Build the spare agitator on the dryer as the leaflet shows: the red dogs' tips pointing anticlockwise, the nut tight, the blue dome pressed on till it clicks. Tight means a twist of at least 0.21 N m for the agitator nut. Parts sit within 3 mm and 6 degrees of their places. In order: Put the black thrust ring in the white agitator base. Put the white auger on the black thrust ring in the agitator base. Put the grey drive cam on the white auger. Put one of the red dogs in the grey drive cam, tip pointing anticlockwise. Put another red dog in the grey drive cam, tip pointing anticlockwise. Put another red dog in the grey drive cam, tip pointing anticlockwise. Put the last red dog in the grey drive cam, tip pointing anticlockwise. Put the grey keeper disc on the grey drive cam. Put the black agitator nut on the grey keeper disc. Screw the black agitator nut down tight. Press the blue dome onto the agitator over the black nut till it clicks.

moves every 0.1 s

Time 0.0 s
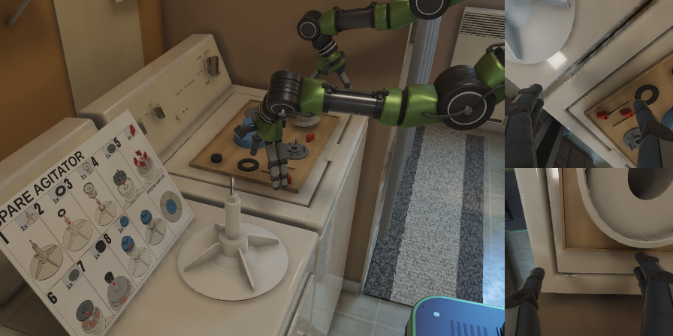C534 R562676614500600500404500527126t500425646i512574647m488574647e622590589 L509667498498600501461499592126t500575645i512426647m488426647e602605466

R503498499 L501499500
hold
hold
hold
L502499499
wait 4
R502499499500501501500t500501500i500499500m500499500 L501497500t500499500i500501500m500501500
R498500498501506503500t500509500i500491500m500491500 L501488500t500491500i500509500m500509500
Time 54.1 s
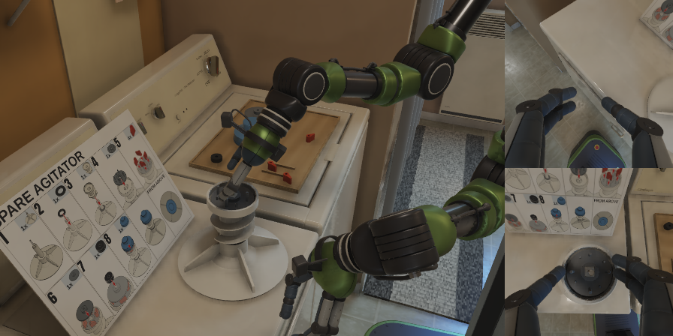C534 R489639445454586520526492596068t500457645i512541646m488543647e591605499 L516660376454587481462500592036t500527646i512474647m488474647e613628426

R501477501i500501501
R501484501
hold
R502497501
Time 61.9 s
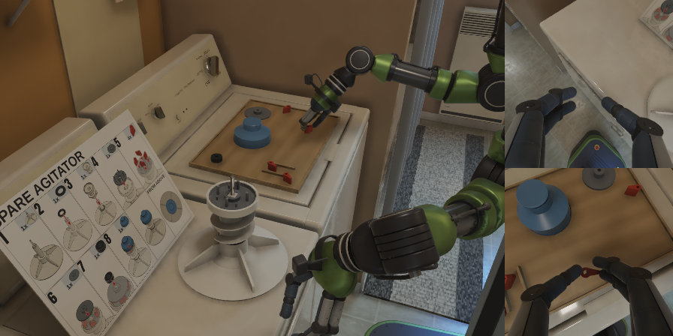C534 R541672561469590531568498573019t500482644i512514645m488522647e652628530 L516660376454587481462500592036t500527646i512474647m488474647e612628426

R482472451483491506500
R481473447484491506500
R480473445486491506500
R480474444487492505500
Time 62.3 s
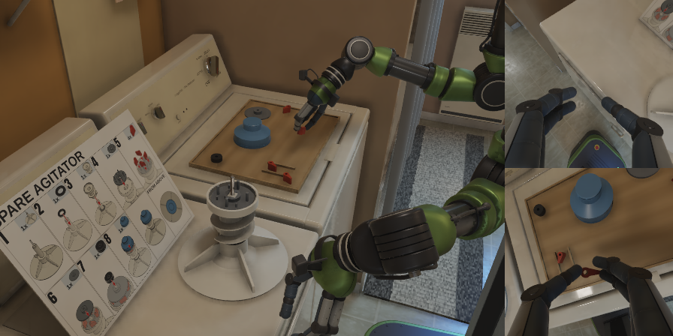C534 R533663542460591511559516579019t500482644i512514645m488522647e650628531 L516660376454587481462500592036t500527646i512474647m488474647e612628426

R480475443489492504500
R480475443491492503500
R480475442493493503500
R479475442494493503500
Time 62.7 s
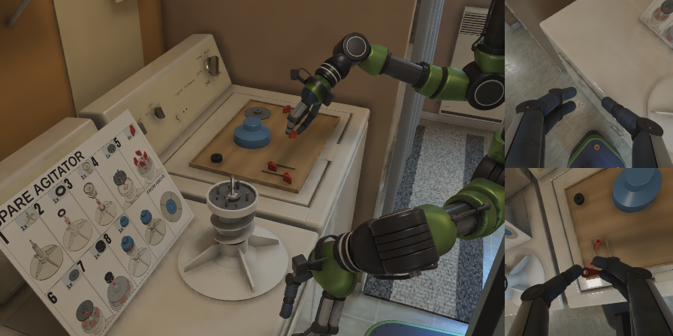C534 R525654522456590499552526582019t500482644i512514645m488522647e644628533 L516660376454587481462500592036t500527646i512474647m488474647e612628426

R480475442495494502500
R480476443496494502500
R480476442498494501500
R480476442499494501500
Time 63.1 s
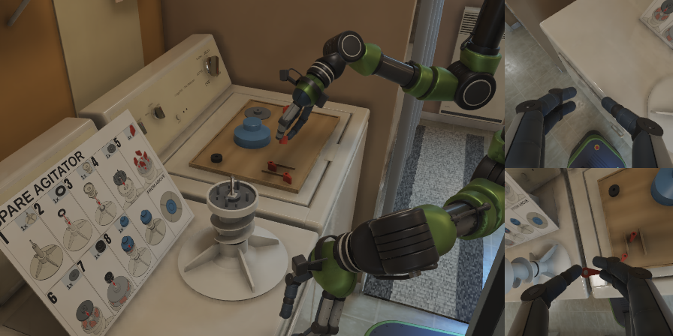C534 R518646502455589492545530584019t500482644i512514645m488522647e634628532 L516660376454587481462500592036t500527646i512474647m488474647e612628426

R480476441500495501500
R480476441502495501500t500505499m500489497
R480476441505496500500
R481477440507496500500
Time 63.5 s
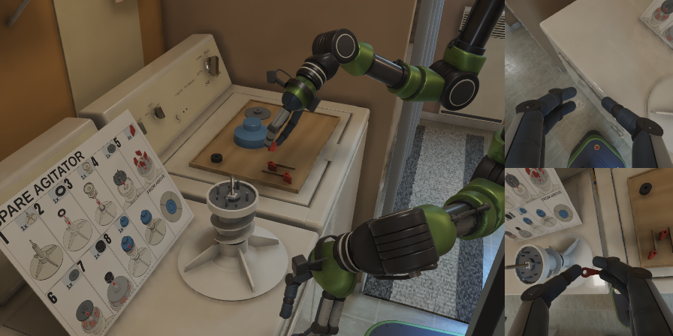C534 R510638481455589494540526588019t500481645i512514645m488522647e620625526 L516660376454587481462500592036t500527646i512474647m488474647e612628426

R481477440510497499500
R482478439513498499500
R482479441517499498500
R484482444520500498500
